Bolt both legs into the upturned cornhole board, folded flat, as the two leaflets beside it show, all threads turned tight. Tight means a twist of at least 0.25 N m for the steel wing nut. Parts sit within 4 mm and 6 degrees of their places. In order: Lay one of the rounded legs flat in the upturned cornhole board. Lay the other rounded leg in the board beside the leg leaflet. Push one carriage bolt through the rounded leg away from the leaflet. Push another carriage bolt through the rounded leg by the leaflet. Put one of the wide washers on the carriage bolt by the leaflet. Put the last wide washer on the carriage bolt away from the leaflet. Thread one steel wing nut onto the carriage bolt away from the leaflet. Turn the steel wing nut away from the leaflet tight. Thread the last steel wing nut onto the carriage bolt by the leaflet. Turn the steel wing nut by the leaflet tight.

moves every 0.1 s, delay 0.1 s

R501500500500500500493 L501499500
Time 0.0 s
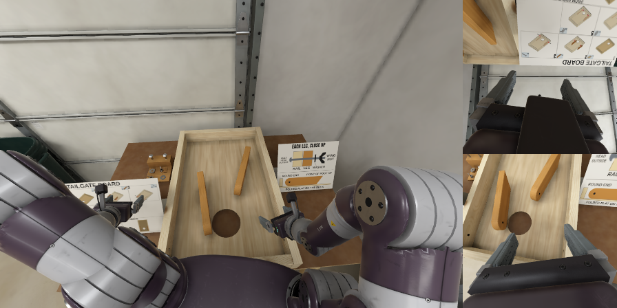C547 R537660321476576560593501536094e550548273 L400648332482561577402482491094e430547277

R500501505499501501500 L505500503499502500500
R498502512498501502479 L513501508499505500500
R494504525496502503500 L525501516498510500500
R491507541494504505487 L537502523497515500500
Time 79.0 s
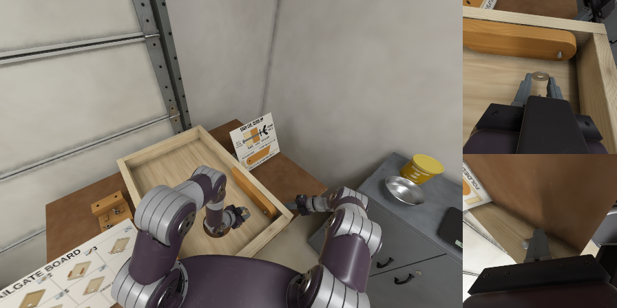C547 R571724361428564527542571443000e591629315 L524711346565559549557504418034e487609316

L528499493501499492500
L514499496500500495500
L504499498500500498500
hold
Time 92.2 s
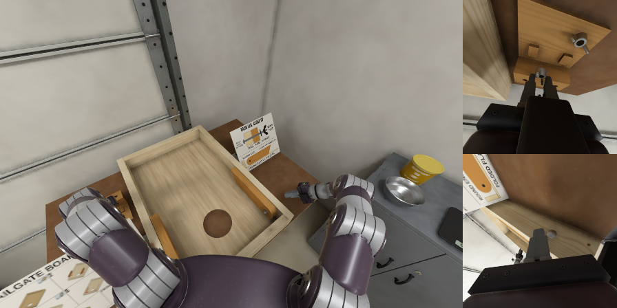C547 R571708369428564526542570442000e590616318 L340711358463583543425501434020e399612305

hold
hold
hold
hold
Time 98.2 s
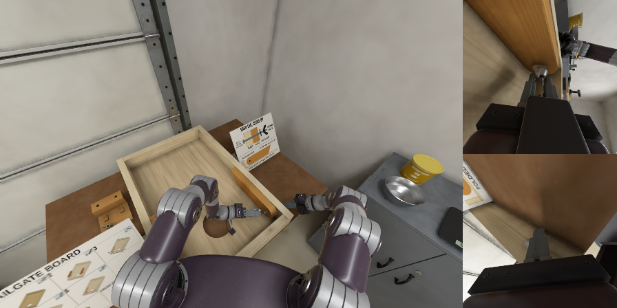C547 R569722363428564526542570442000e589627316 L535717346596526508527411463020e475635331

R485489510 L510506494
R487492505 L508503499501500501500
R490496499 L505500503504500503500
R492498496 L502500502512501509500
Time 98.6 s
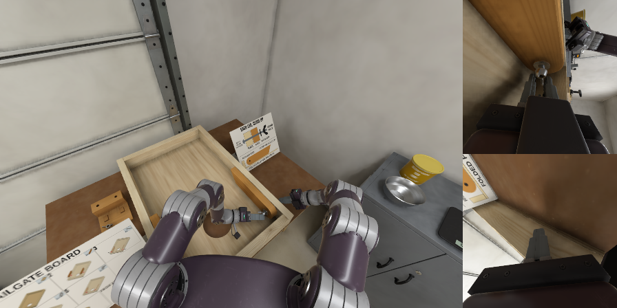C547 R564719367428564526542570442000e586624318 L539719345596527509528412462020e478636329

R495499496 L499501501520500515500
R497499497 L498501501523500517500
L498501501523501517500
R497499498 L498500501521501516500
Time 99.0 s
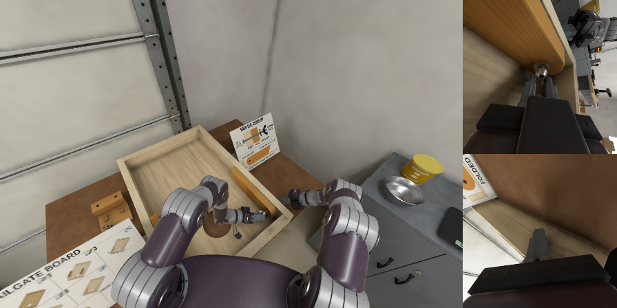C547 R562719366428564527542570442000e585623319 L539720346588543519545435439020e484626326

L498500500518501513500
L499500500513500509500
L499499499507500505500
L498499499503501502500
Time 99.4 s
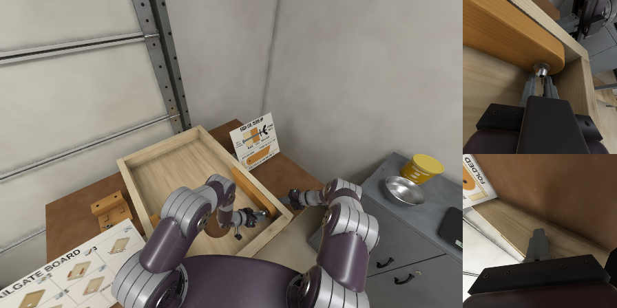C547 R562719366428564527542570442000e585623319 L539720346580552531555460427020e489622323

L497499498
L497499497501500500500
L496499496
hold
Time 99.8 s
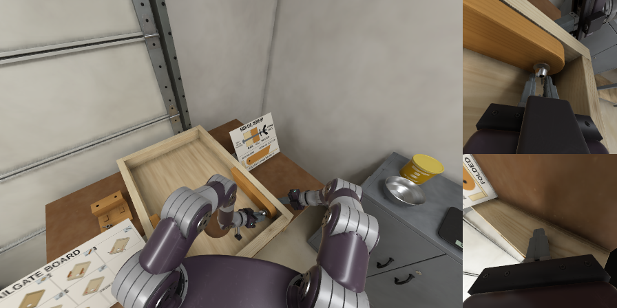C547 R561719366428564527541570442000e585623318 L538720346579552532555462426020e489621322

hold
hold
L499499499500500500500
hold
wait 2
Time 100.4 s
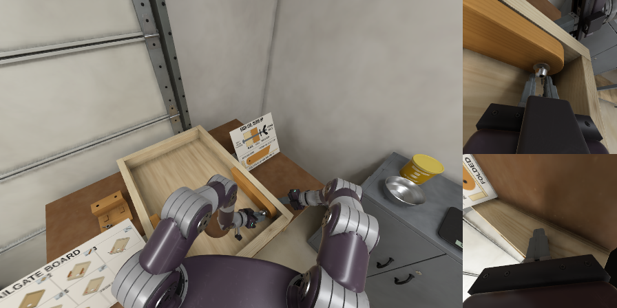C547 R562719366428564527542570442000e585623319 L539720346579552532555462426020e489621323

L498499499500500500512
hold
hold
hold
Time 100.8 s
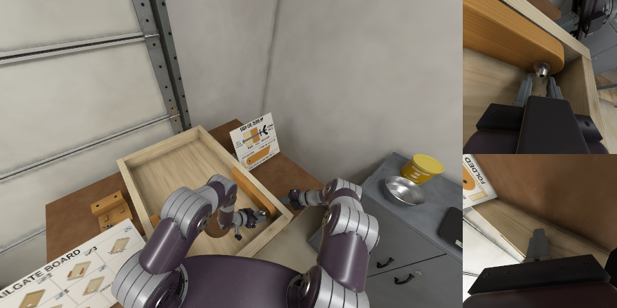C547 R562719366428564527542570442000e585623319 L538720346579552532555462426032e489621323

L498498498
L494496495
L488493493
L483488492500501499500
L482486492499502502493
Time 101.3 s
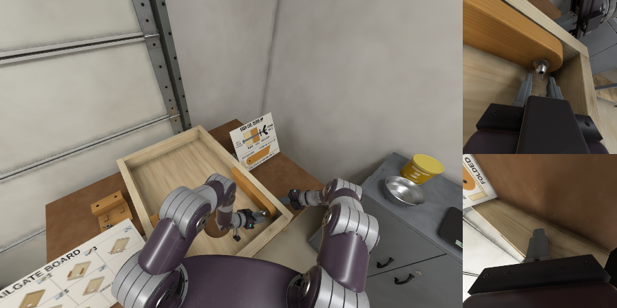C547 R562719366428564527541570442000e585623319 L536719345579553532555462426032e487620323

L487487498497503511500
L493489506495504520480
L499491513494507528500
L502492516492508532468
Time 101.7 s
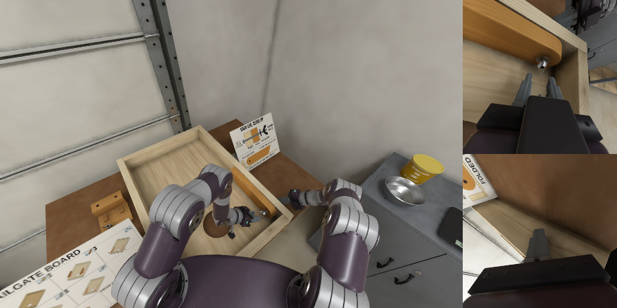C547 R562719366428564527542570442000e585623319 L530713344571565527558468425032e486607324

L502492516493507531500
L501492515495506526500
L500494511497503518500
L498496507500501510500
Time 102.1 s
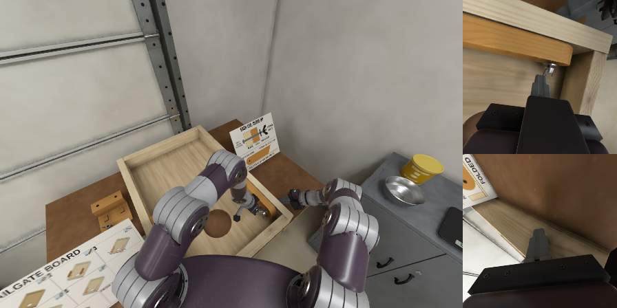C547 R562719366428564527542570442000e585623319 L532710352536593511559487420000e496592325

L498498502501501504500
hold
hold
hold
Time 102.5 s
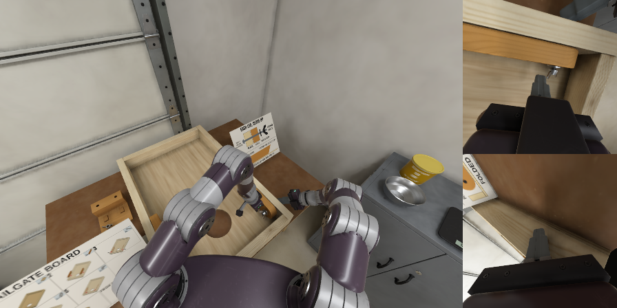C547 R562719366428564527542570442000e585623319 L531710353530595511559491420000e498591325

hold
L511499482500499500500
L522502466
L520511467
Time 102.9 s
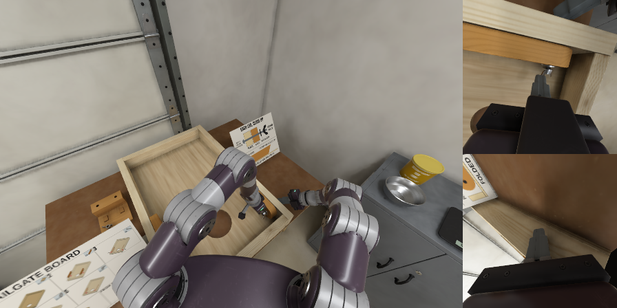C547 R562719366428564527542570442000e585623318 L537710346530595511560491420000e502591319

L513522477500500500500
L504530490
L497527500500500500500
L496496502
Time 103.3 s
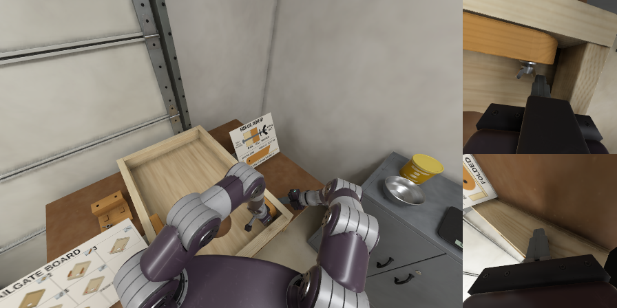C547 R561719366428564527542570442000e585623319 L540722341529595511560491420000e505602317

L496466503
L486466517
L475483530
L478504525
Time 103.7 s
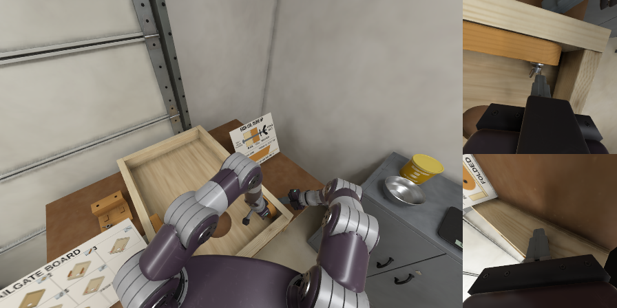C547 R561719366428564527541570442000e585623319 L535711349529595512560491420000e501592322

L489515511
L504508491
L517498474
L519500470
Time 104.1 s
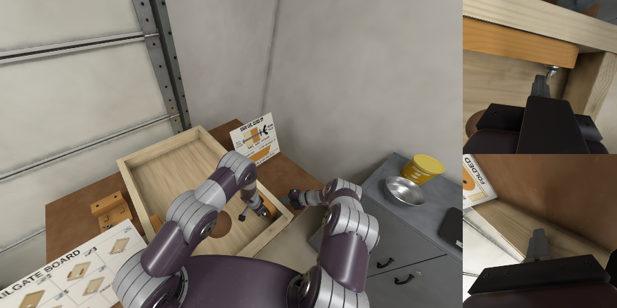C547 R562719366428564527542570442000e585623318 L536714346529595512560491421000e503595320

L515509474
L507520486
L499524497
L496497501
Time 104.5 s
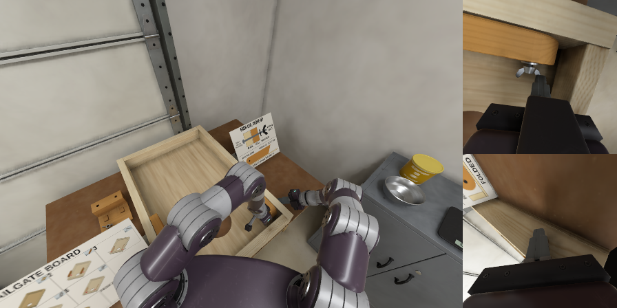C547 R562719366428564527542570442000e585623319 L540721341529595512560492420000e506602317

L495468502
L486467516
L475483530
L478503525
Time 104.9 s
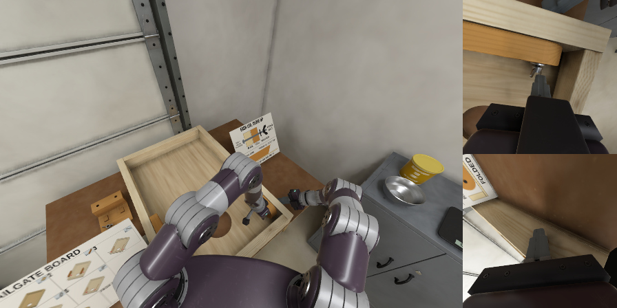C547 R562719366428564527541570442000e585623319 L535711349529595512560491420000e501592323

L489515511
L505509491
L517497475
L519499471
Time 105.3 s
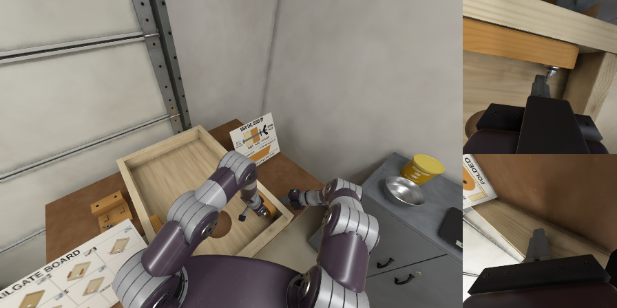C547 R562719366428564527542570442000e585623318 L536714346529595512560491421000e503595320

L515509474
L507520486
L499524497
L497497500
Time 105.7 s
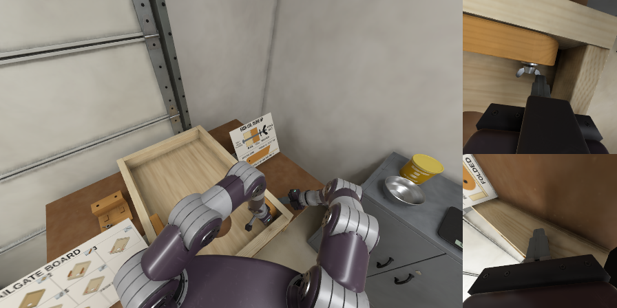C547 R562719366428564527541570442000e585623319 L541720341529595512560492420000e506599317

L496468502
L485466517
L475483530
L478503525
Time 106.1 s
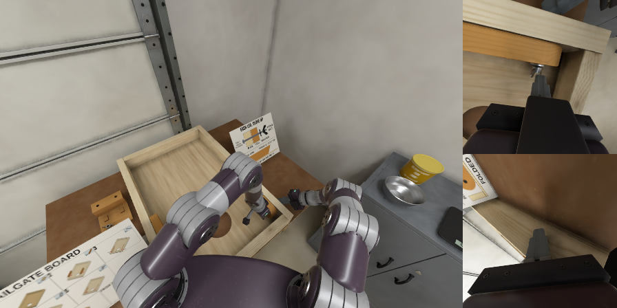C547 R562719366428564527541570442000e585623319 L535711349529595512560491420000e501592323

L488515511
L504508491
L517498474
L520499471
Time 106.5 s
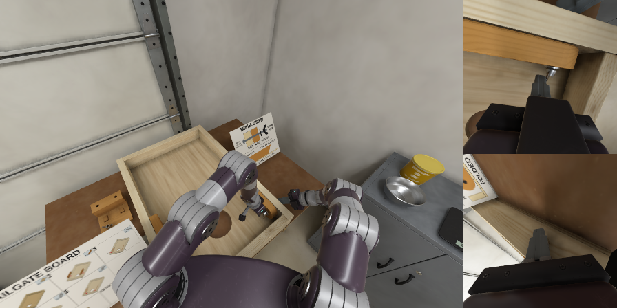C547 R562719366428564527542570442000e585623318 L535714348529595511560491421000e501595323

L516509474
L506520486
L498524497
L496497501
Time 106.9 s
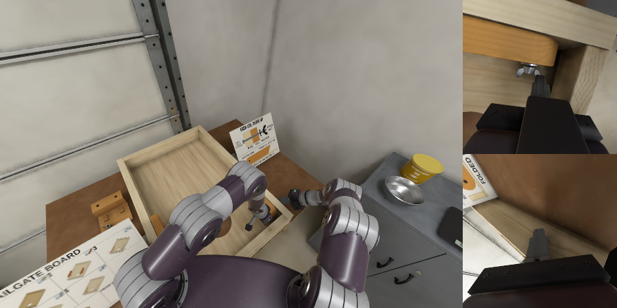C547 R562719366428564527542570442000e585623319 L541721341529595512560492420000e507602318

L496468503
L486467517
L475483529
L477503525
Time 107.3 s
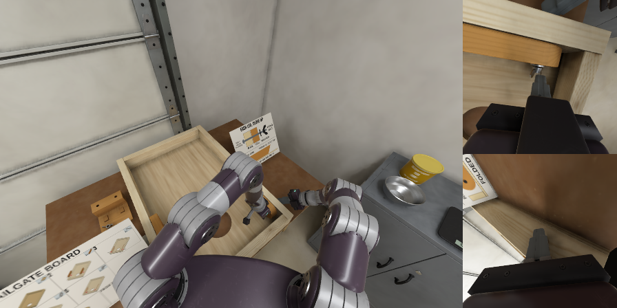C547 R561719366428564527541570442000e585623319 L537711347529595512560491420000e504593320

L488515511
L505509491
L517497475
L519499471
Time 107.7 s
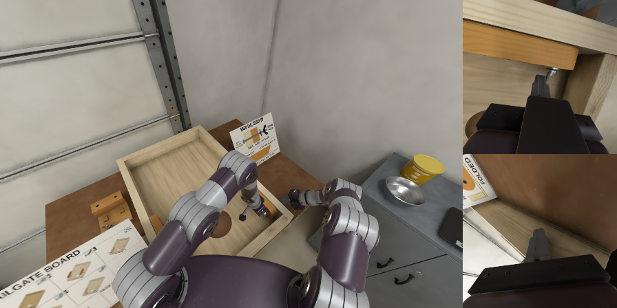C547 R562719366428564527542570442000e585623318 L537714347529595512560491421000e503595321

L515509474
L507520485
L499524497
L496497501
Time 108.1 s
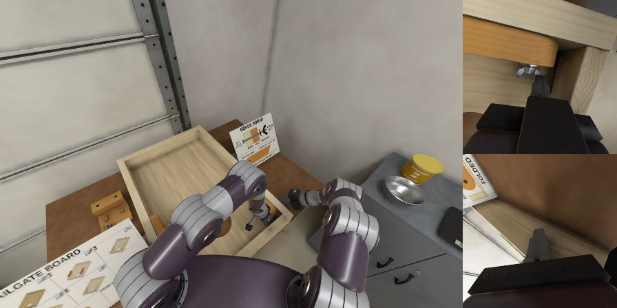C547 R562719366428564527542570442000e585623319 L541721342529595512560492421000e507602318

L495468502
L486466516
L475483530
L478504525
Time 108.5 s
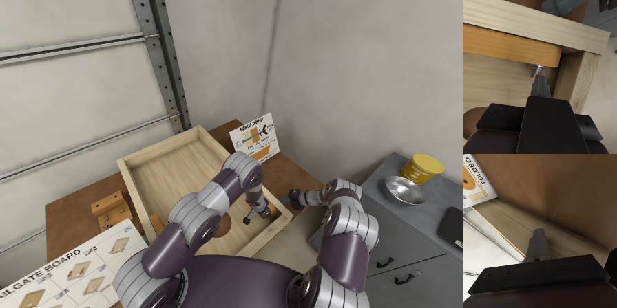C547 R561719366428564527541570442000e585623319 L535711349529595512560491420000e501592323

L489515511
L505508491
L517497475
L519499471
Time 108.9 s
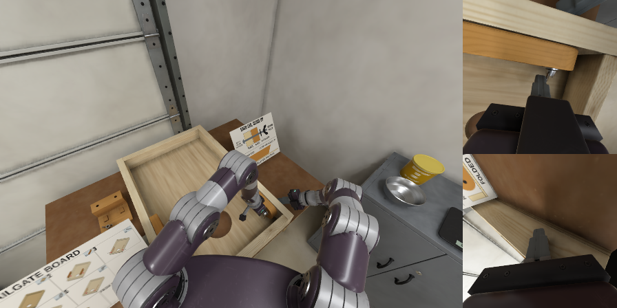C547 R562719366428564527542570442000e585623318 L537714347529595512560491421000e504595321

L515509474
L507520486
L498524497
L496497500
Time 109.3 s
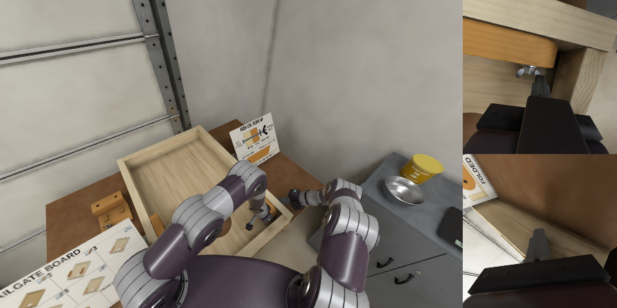C547 R562719366428564527542570442000e585623319 L541721342529595512560492420000e507602318

L496468502
L488466514
L478481525
L477493525
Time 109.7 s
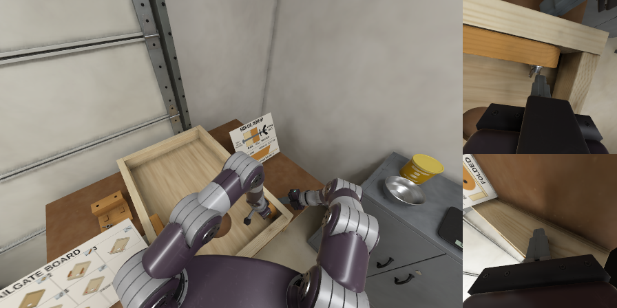C547 R561719366428564527541570442000e585623319 L536710349529595512560491420000e502591322

L483499517
L492499509
L497499501
hold
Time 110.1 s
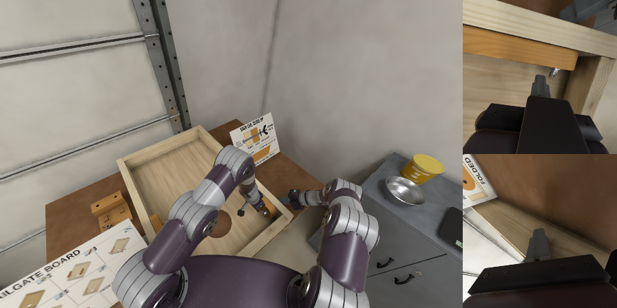C547 R562719366428564527542570442000e585623318 L533710353529595511560491420000e499592325

hold
hold
hold
hold
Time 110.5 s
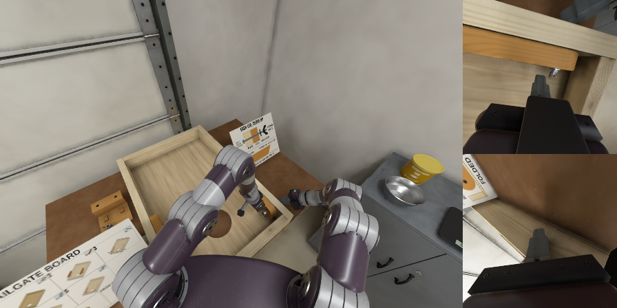C547 R562719366428564527542570442000e585623319 L532710353529595511560491420000e499592325

hold
L498499497
hold
hold
hold
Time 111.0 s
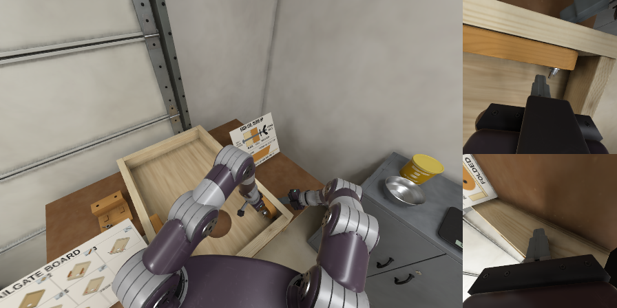C547 R562719366428564527542570442000e585623319 L532710353529595512560491420000e499591325

L499510497
L501518494500499499500
L509510483
L517499472
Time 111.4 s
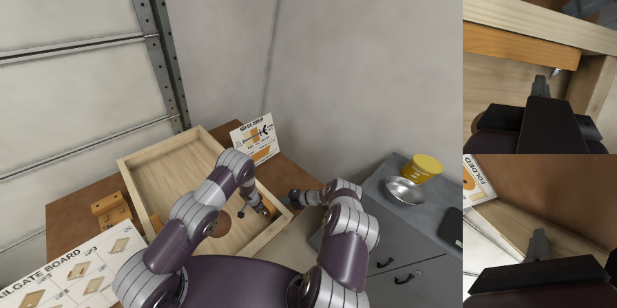C547 R562719366428564527542570442000e585623318 L533715351530595511561491421000e501596324

L519499471
L515509474500501500500
L507520485
L499524496
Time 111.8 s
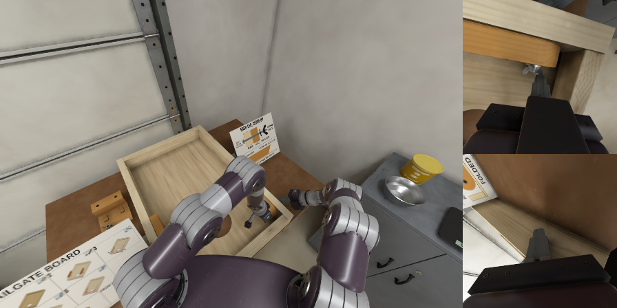C547 R562719366428564527541570442000e585623319 L541717341530595512560491421000e507599318

L496497500
L495468503
L486467517
L475483529
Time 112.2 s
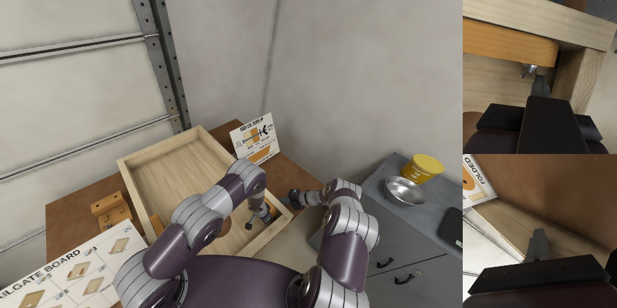C547 R561719366428564527542570442000e585623318 L541715342530595512560491421000e506595318

L477503525
L489515511
L505508491
L517498474
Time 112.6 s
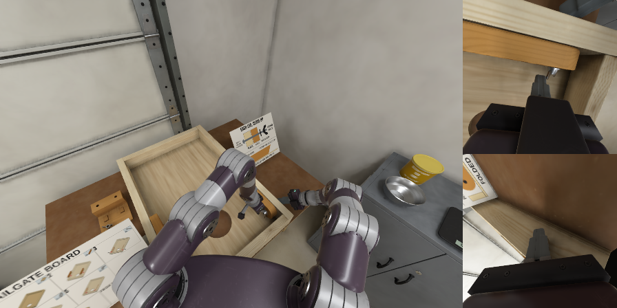C547 R562719366428564527542570442000e585623318 L534715351530595511560490421000e502596323

L520499470
L515509474
L507520486
L499524498
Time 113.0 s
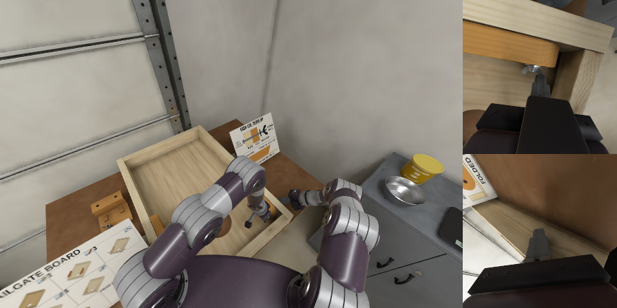C547 R562719366428564527541570442000e585623319 L541717341530595512560491421000e507599318

L496497501
L495468502
L485466516
L475483530
